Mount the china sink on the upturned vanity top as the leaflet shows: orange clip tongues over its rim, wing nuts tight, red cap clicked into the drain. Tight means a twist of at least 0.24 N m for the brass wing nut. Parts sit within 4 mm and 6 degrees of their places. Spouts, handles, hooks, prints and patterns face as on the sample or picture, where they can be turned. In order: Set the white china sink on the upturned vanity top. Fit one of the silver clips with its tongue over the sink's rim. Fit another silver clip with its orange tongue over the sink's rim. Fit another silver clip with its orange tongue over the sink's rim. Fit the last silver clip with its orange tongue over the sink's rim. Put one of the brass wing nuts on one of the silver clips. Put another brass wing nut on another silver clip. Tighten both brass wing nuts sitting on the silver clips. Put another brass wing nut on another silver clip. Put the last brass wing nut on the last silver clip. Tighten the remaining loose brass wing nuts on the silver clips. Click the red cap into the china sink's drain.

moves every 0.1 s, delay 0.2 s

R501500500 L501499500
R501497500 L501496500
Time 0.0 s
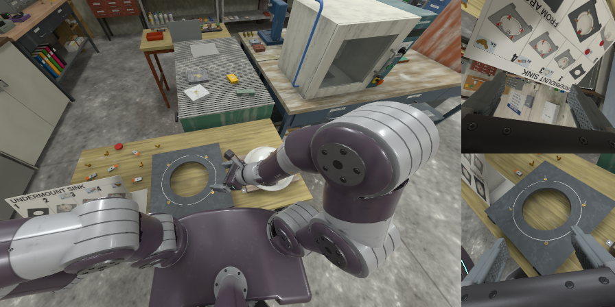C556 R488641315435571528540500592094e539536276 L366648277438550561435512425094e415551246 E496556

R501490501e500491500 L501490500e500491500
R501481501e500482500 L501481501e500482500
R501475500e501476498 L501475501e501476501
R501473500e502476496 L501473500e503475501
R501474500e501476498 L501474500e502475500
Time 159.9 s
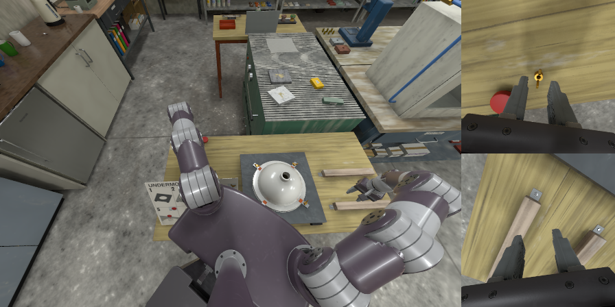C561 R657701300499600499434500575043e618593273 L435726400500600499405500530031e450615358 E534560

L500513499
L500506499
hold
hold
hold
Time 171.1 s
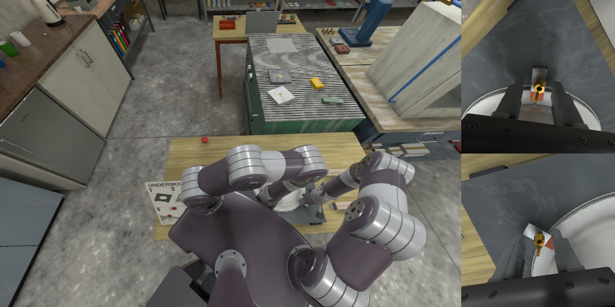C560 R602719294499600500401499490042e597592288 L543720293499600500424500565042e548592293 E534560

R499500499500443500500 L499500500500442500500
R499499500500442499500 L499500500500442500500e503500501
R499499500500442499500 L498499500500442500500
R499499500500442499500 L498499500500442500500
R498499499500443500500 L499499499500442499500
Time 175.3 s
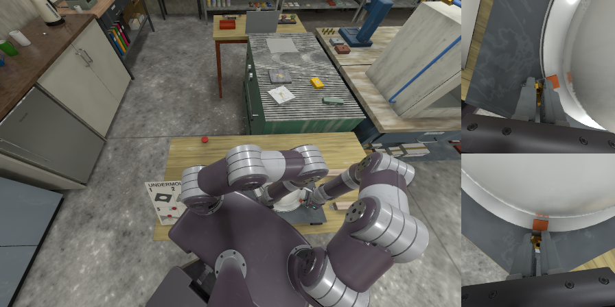C560 R601719294499600500550501586013e597592287 L543719293500600501597500524013e549592293 E534560

R502500498500559499500 L501498498500559500500
R502500498500558499500 L501498498500559500500
R501500498499558499500 L500498498499558500500
R501500498499555500530 L500498498500554500530e503499502
R500500498500536500500 L500498499500535500500
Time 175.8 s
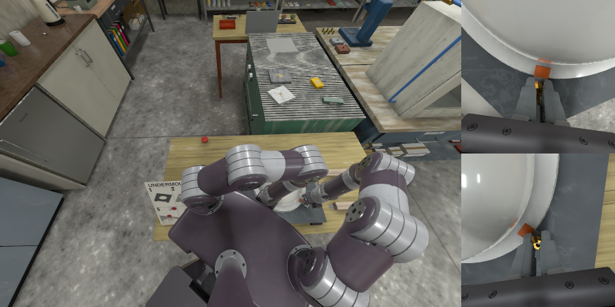C560 R602719295499600500600501500013e597592287 L543719293500600500569500427013e548592293 E534560

L499498499500514500500
hold
R498498500500496499500 L498500500500496500500
R499498500500477499500 L498500500500477500500
R499499499500455500500 L499499500500456500500
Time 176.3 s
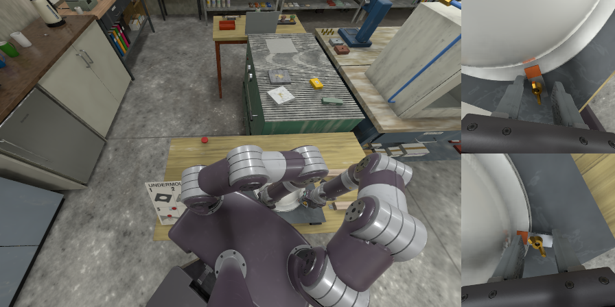C560 R602720295499600500591501459043e597593288 L543720293500600500534500406043e548593293 E534560

R499500498499444500500 L499499499500444500500
R499499499500442500500 L499499499500442500500
R499499500500442500500 L499499500500441500500
R498499500500442500500 L499499500500442499500
R498499500500442499500 L499500500500442499500
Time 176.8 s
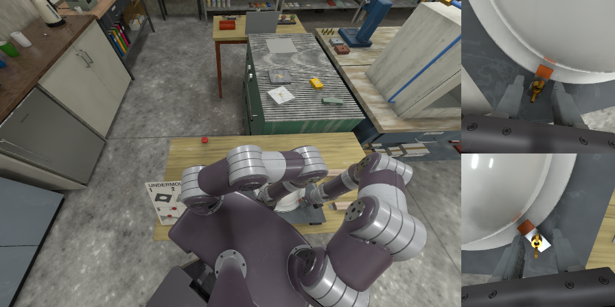C560 R602720294499600499595501531043e597593288 L543720293500600500588500452043e548593293 E534560

R499499499500442500500 L499500500500442500500
R499499499500443500500 L499499500500441500500
R499499499500443500500 L499499499500441500500
R499499500500442500500 L499499499500442500500
R498499499500442500500 L499500500500442500500e502500501
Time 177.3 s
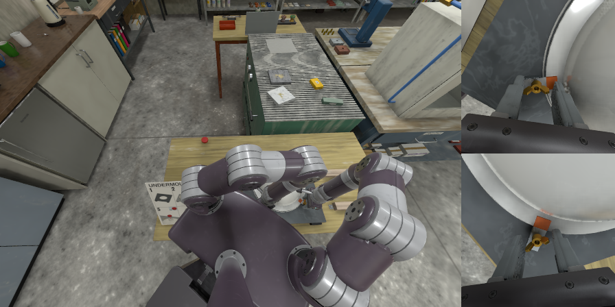C560 R602720294499600499511501599043e597593288 L543720293500600501579500561043e548593293 E534560

R498499499500442499500 L499500500500442500500
R499499500500443499500 L498499500500442499500
R499499500500443500500 L498499500500442499500
R499499499500442500500 L498499499500441500500
R499499499500442500500 L499500499499441500500
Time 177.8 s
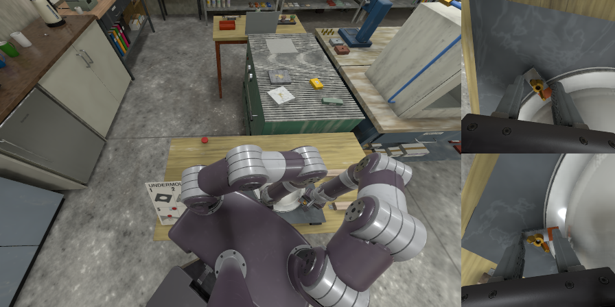C560 R602721294500600500419500559043e597593288 L543720293500600501487499599043e548593293 E534560

R498500499500442500500 L500499500500442499500
R499499501500443499500 L499499500500442500500e502500502
R499499500500443499500 L499499500500442500500
R499499499500442499500 L499500500500442500500
R499499500500442500500 L499499500500441499500
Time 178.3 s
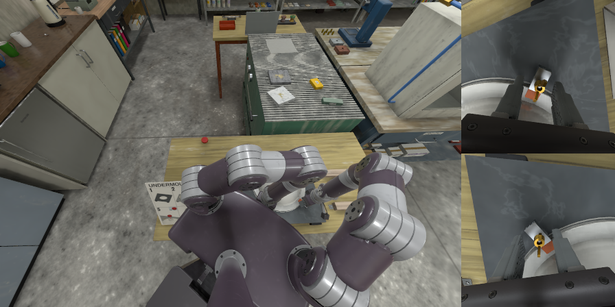C560 R602720294499600500408499460043e597593288 L543720293500600500408500539043e548593293 E534560

R499499500500442500500 L498499499500441499500
R499499500500442499500 L498499499500442500500
R499499499500443499500 L499500500500442500500
R499499500500443499500 L499500500500442500500
R498499500500443500500 L499499500500442500500
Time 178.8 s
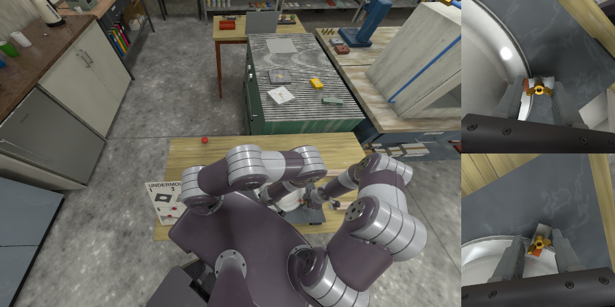C560 R602720294500600500490500401043e597593288 L543720293500600500420500439043e548593293 E534560

R498499500500446500500 L499499500500445499500
R499499499500465500500 L499499500500465499500
L499499499500486500500
hold
R499499500500501499460 L499500499500500500460
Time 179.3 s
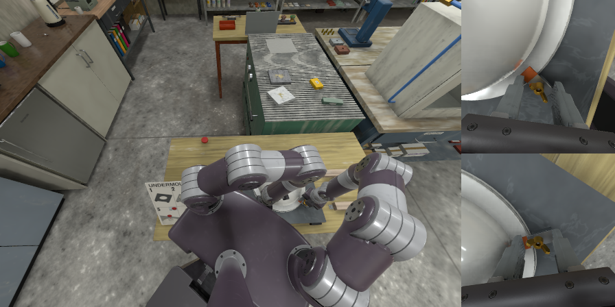C560 R602720294499600500565500424043e597593288 L543720293500600500490500401043e547593293 E534560

R499499500500501499460 L499500500500501500460
R499499499500500500472 L499500500500500500465
hold
hold
hold
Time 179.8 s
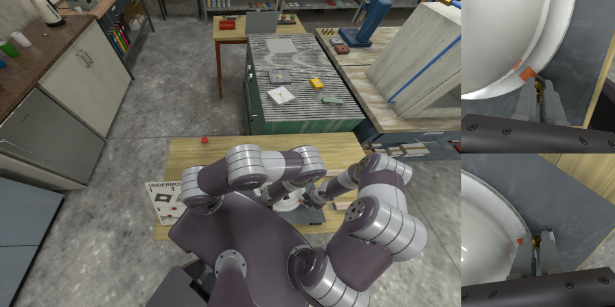C560 R602720295500600500566500425013e596593288 L543720293500600500492500400013e547593293 E534560

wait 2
R497499498500524500500 L498500500501524500500
R497499498500547500500 L498500500501547500500
R497499498500558501500 L498500501500558500500
R497499499500559501500 L498500501500558500500
R496499499500560501500 L499500502500559500500
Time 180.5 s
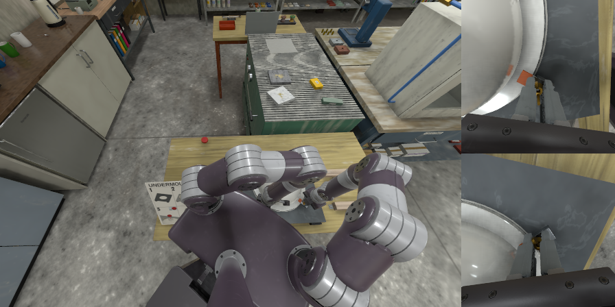C560 R602720295500600500531500405013e596593288 L543720293500600500452500412013e547593293 E534560

R496499500500560501500 L499500502500559500500
R496499501500560501500 L500500502500559499500
R497499502501559501500 L500500503500558499500
R497499503501559500500 L501500503500558499500
R498499503501560500500 L501500503500559499500
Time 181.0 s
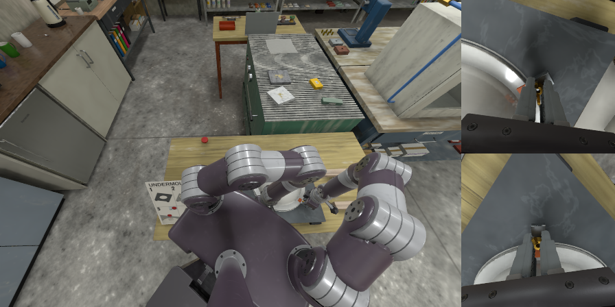C560 R602720295500600499433499426013e596593289 L542720293499600500400499497013e547593294 E534560

R498499504501560500500 L502500503500559499500
R499499504501559500500 L502500502500559499500
R500499505502559499500 L503500502500559499500
R501499505502560499500e497500496 L503500502500559499500e501500500
R502499505501560499500 L504500501500559499500
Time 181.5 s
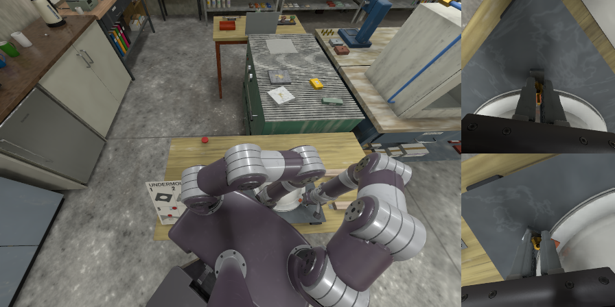C560 R602720294499600498402499520013e597593289 L543720293500600500448500585013e548593294 E534560

R502499505501560499500 L504500501500559499500
R503499504501560499500 L504500500500559499500
R504499504501559499500 L504500500500558500500
R504499503501559498500 L504500499500559500500
R504499502501559498500 L503500499500559500500
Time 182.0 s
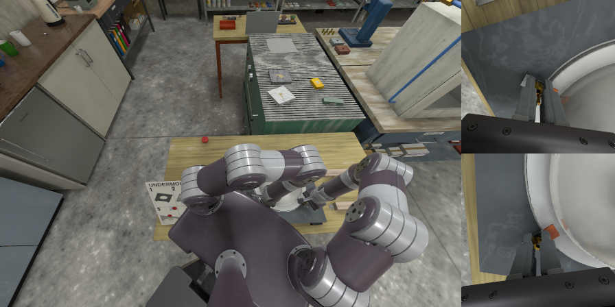C560 R601720294498600499469501595013e597593287 L543719293500600500547500588013e548592293 E534560

R504498501501560498500 L503500498499559500500
R504498500500560499500 L502500498499559500500
R504498499500560499500 L502500497500559500500e504501501
R504498499500560499500 L501500497500559500500
R503498498500559499500 L501500497499559500500
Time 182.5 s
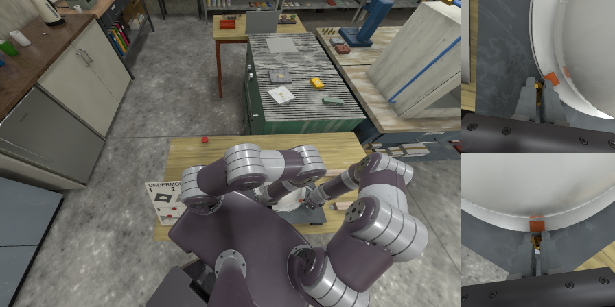C561 R601720294498600499567502575013e597593287 L543719293500600500600500503013e548592293 E534560

R503498497500559499500 L500500497499558500500
R502498497499560499500 L500500498500558500500
R501498497499556499530 L499500498500555500530
R500498497499536500500 L499500498500536500500
R499498497500515500500
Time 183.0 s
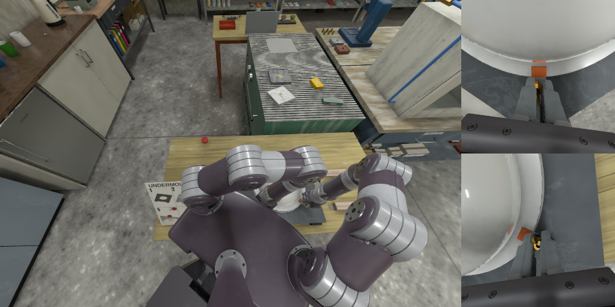C560 R602720295499600500598501480013e597593287 L543720293500600500553500415013e548593293 E534560

L499499500500502500500
R499499499500497499500 L499499500500496500500
R498500499499477499500 L499499500500477500500
R498500500499456500500 L499500500500456500500
R498499499500444500500 L499500500500444500500
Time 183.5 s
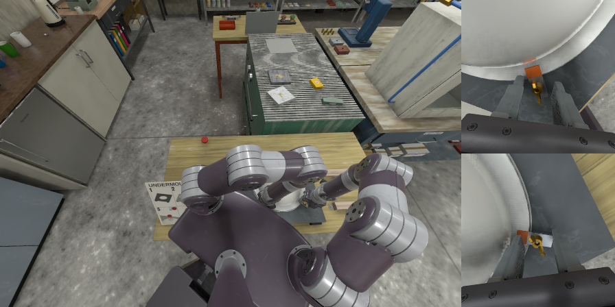C560 R602720294500600500592500460043e596593287 L543720293500600500535500406043e548593293 E534560

R499499499500442500500 L499499500500441500500
R499499499500442500500 L499499499500441499500
R499499500500442500500 L498499499500442499500
R499499500500442500500 L499500500500442500500
R499499500500443500500 L499499500500442500500
